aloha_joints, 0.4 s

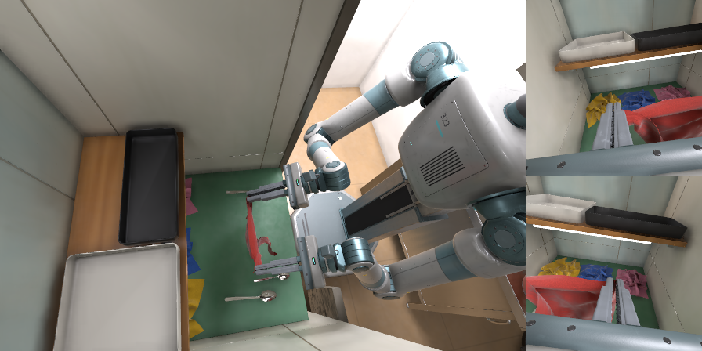R joints 29 4 -54 125 -26 -99 46, 610 7 1095, 90 0 -44, 0 -100 0, 7. L joints 9 10 -11 139 -4 -81 15, 610 222 1096, 91 0 -41, 0 -100 0, 2. Torso joints 847. Base. Camera 696 257 1850, -16 -38 -91, -98 13 12
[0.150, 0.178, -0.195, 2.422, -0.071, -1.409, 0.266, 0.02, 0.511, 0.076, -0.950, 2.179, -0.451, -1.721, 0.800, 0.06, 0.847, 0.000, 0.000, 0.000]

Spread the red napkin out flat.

[0.150, 0.178, -0.195, 2.422, -0.072, -1.410, 0.265, 0.03, 0.511, 0.076, -0.950, 2.179, -0.452, -1.722, 0.800, 0.04, 0.847, 0.000, 0.000, 0.000]
